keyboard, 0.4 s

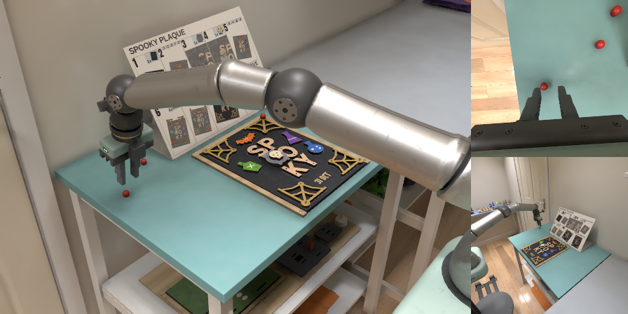R -254 682 935, -13 98 11, 67 0 74, 27. Base. Camera 1537, -1 56 83, 100 1 0

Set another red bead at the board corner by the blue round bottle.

> a7 f5 s7
